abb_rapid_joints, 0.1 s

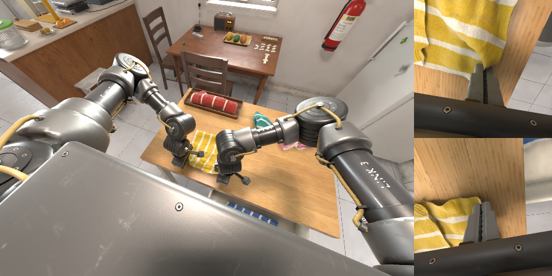R joints 80 -12 -117 107 -72 -22 119, 333 25 872, 11 0 -99, -99 0 -11, 2. L joints 80 28 -125 132 -66 -38 -81, 332 224 871, 11 0 -99, -99 0 -11, 3. Torso joints 837. Base. Camera 115 26 1519, 50 20 -84, 37 -93 0
T_ROB_R: MoveAbsJ [79.8,-12.2,-117.4,106.9,-71.6,-22.2,119.0], vmax, fine, tool0;
T_ROB_R: g_MoveTo 1.7;
T_ROB_L: MoveAbsJ [80.3,28.3,-124.8,131.7,-65.6,-38.1,-80.5], vmax, fine, tool0;
T_ROB_L: g_MoveTo 2.5;
Set_torso [837.0];
Set_base [0.0,0.0,0.0];

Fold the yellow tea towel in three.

T_ROB_R: MoveAbsJ [80.1,-11.9,-117.0,107.2,-71.6,-21.7,118.9], vmax, fine, tool0;
T_ROB_R: g_MoveTo 1.4;
T_ROB_L: MoveAbsJ [80.8,28.8,-124.4,131.8,-65.4,-37.0,-81.1], vmax, fine, tool0;
T_ROB_L: g_MoveTo 0.9;
